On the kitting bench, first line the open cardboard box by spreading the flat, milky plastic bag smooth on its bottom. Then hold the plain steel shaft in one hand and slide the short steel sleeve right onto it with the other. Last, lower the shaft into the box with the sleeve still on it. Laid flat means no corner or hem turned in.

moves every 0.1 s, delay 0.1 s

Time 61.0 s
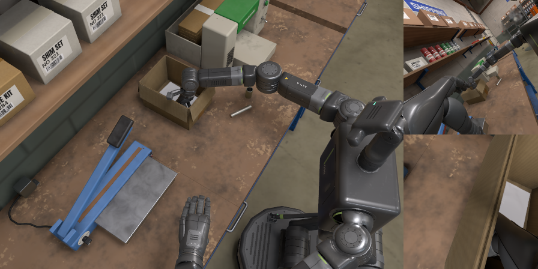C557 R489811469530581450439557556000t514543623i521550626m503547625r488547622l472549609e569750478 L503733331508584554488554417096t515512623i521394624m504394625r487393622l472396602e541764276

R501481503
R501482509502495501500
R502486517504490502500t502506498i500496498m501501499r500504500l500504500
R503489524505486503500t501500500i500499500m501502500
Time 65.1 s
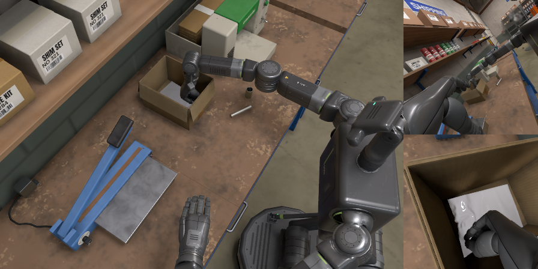C557 R502807491559581498419558491000t514542624i522551625m504550625r488551622l472552609e566748475 L503733331508584554488554417096t515512623i521394624m504394625r487393622l472396602e541764276

R505499507502483499500
R506502505501487499500
R508505503501493500500
R506504502500497500500
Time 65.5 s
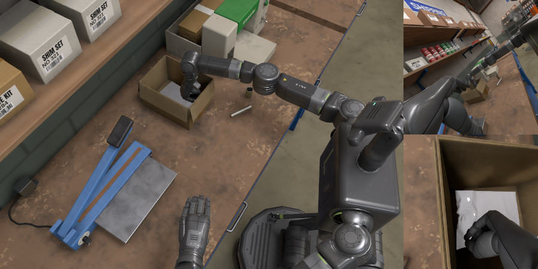C557 R503807494559580512424560476000t514542623i522551625m504549625r488551622l472553609e566749475 L503733331508584554488554417096t515512623i521394624m504394625r487393622l472396602e541764276

R504501501
hold
hold
R505502500500499500500
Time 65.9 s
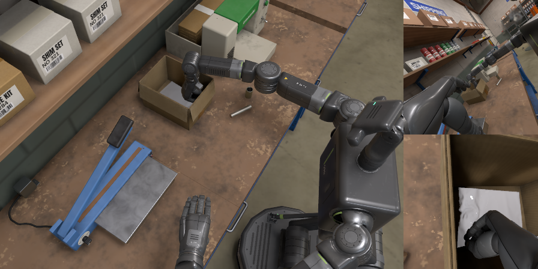C557 R504808495559580513424560475000t514542623i522551625m504549625r488551622l472553609e567749475 L503733331508584554488554417096t515512623i521394624m504394625r487393622l472396602e541764276

R508506501
R507507502500499500500i499497499
R504507501500499500500
R502506500
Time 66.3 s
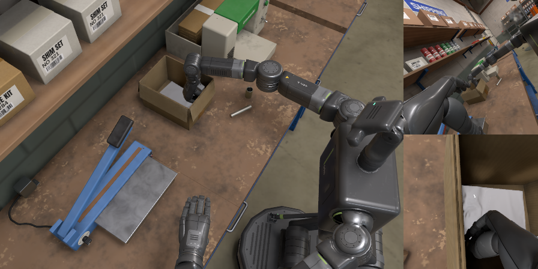C557 R506811495559580514424560474000t514542623i522551625m504549625r488551622l472553609e569750478 L503733331508584554488554417096t515512623i521394624m504394625r487393622l472396602e541764276

R502505499
R501503499i500496499m501498499r500498500l500499500
R502502500t502507498i499491497m501497499r500496500l501496500
Rt502513496i499488496m501496498
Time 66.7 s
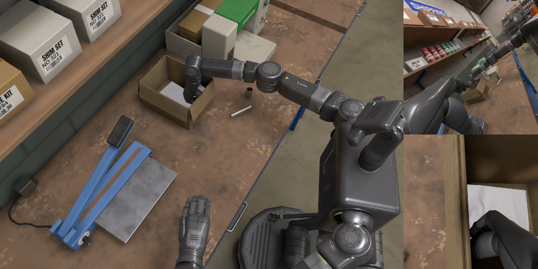C557 R506813495559580514425560473000t514542623i521551625m504548625r488550622l472552609e569751478 L503733331508584554488554417096t515512623i521394624m504394625r487393622l472396602e541764276

hold
hold
hold
R501499500
